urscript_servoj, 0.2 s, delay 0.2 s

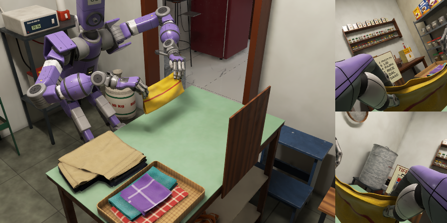R joints 94 55 -55 114 50 -34 41, 607 -94 1017, 44 47 -77, 72 33 61, 0, tips 15 38 125, 22 52 126, 4 53 126, -12 47 122. L joints 156 58 -134 113 165 12 -50, 608 129 1017, 44 -46 -77, -72 33 -61, 0, tips 15 -36 125, 22 -50 126, 4 -52 126, -13 -47 121. Torso joints 342. Base. Camera 1578 -1007 1766, -57 62 -54, 75 66 -2
servoj([1.6381, 0.9652, -0.9655, 1.9904, 0.8797, -0.5945, 0.7069]) # right
rq_move(255) # right
set_thumb([0.015, 0.038, 0.125]) # right
set_index([0.022, 0.052, 0.126]) # right
set_middle([0.004, 0.053, 0.126]) # right
set_ring([-0.012, 0.047, 0.122]) # right
servoj([2.7208, 1.0053, -2.3340, 1.9697, 2.8795, 0.2034, -0.8655]) # left
rq_move(255) # left
set_thumb([0.015, -0.036, 0.125]) # left
set_index([0.022, -0.050, 0.126]) # left
set_middle([0.004, -0.052, 0.126]) # left
set_ring([-0.013, -0.047, 0.121]) # left
set_torso([0.342])
set_base([0.000, 0.000, 0.0000])

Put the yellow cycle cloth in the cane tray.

servoj([1.6381, 0.9663, -0.9652, 1.9918, 0.8802, -0.5945, 0.7071]) # right
set_thumb([0.019, 0.076, 0.105]) # right
set_index([0.018, 0.030, 0.115]) # right
set_middle([0.005, 0.041, 0.120]) # right
servoj([2.7245, 1.0064, -2.3369, 1.9722, 2.8805, 0.2039, -0.8662]) # left
set_thumb([0.020, -0.076, 0.106]) # left
set_index([0.018, -0.026, 0.113]) # left
set_middle([0.005, -0.039, 0.119]) # left
set_base([0.024, -0.050, -0.0001])
